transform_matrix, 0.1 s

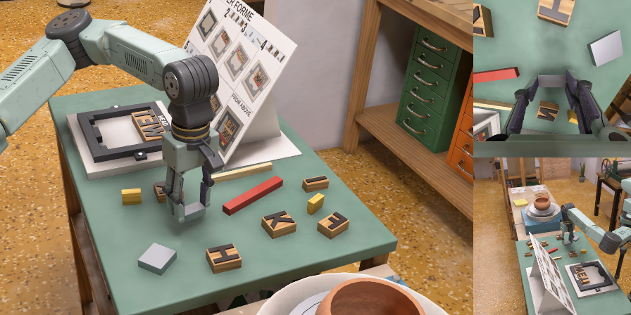R 601 -144 52, 0 0 -100, -99 -13 0, 49. Base. Camera 253 -916 713, 41 73 -55, 88 -47 4
matrix: 0.134 -0.991 0.001 0.601 -0.991 -0.134 0.000 -0.144 0.000 -0.001 -1.000 0.052; gripper: 0.049
base: 0.000 0.000 0.000

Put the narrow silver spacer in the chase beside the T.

matrix: 0.127 -0.992 0.000 0.603 -0.992 -0.127 0.000 -0.125 0.000 0.000 -1.000 0.084; gripper: 0.039
